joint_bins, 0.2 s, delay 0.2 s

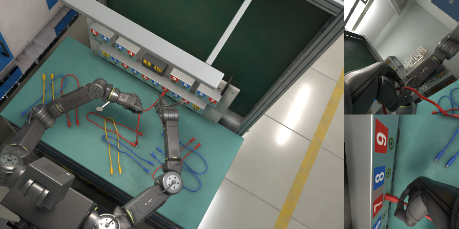R joints 73 26 -72 64 -101 52 -26, 717 -77 131, 59 78 -22, 0 -27 -96, 0, tips 15 31 90, 16 45 91, 5 38 53, -8 36 47, -18 35 43. L joints 56 19 -39 91 99 -51 -37, 540 -69 280, 10 -73 -68, -14 67 -73, 0, tips 15 -31 91, 16 -44 93, 5 -38 53, -9 -36 47, -18 -35 43. Torso joints 656. Base. Camera 18 -312 1710, 38 8 -92, 49 -86 13

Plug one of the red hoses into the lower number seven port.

128 129 128 129 128 128 129 0 128 128 128 128 128 128 128 128 128 128 128 128 128 128 128 128 128 128 128 128 128 128 0 128 128 128 128 128 128 128 128 128 128 128 128 128 128 128 128 128 128 128
